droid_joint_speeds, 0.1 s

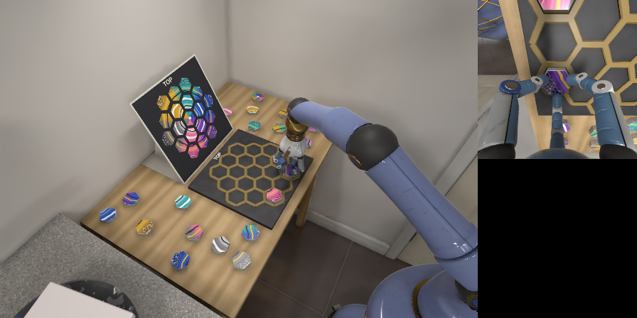R joints 32 57 -31 70 30 61 -15, 447 -435 41, 1 1 -100, 64 -77 0, 34, tips 0 -25 146, 22 13 147, -22 13 147. Torso joints 528. Base. Camera 486 320 892, 12 -66 -74, -98 -17 -1

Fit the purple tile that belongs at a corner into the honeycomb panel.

[0.00, -0.02, 0.00, 0.01, -0.01, 0.01, 0.00, 0.74, 0.000, -0.049, 0.009, 0.050, 0.031, 0.020, -0.060, 0.031, 0.020, 0.000, 0.000, 0.000, 0.00]
